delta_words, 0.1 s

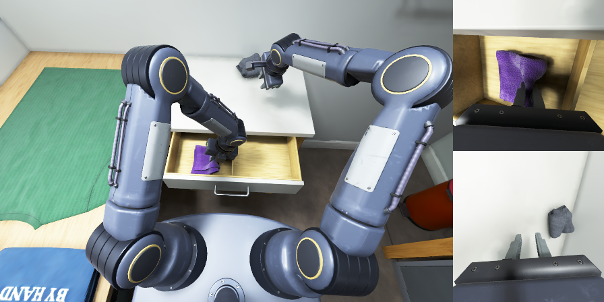R 138 545 615, -12 88 46, -20 -47 86, 29. L -50 727 378, -33 94 7, 94 34 -4, 11. Base. Head 3 60. Camera 1444, 0 87 49, 100 0 0

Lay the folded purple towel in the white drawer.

R right 3 down 4 away 65 tipaway 4 ccw 2 tipleft 1 L down 1 tipleft 1 close 6 B500500500
